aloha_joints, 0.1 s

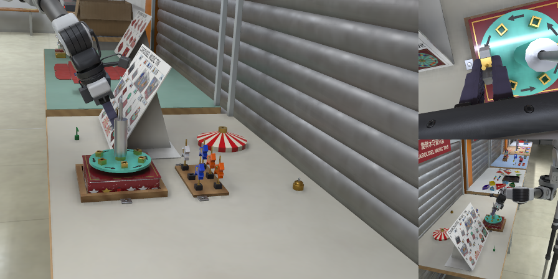R joints -67 105 102 141 116 65 96, 637 -2 141, 42 1 -91, 3 -100 1, 11. Torso joints 677. Base. Camera 496 -1213 509, 29 90 -31, 96 -28 7
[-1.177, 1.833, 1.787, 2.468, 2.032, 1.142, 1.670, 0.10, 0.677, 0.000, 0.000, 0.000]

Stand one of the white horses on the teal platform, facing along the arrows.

[-1.172, 1.829, 1.793, 2.464, 2.037, 1.142, 1.665, 0.00, 0.677, 0.000, 0.000, 0.000]
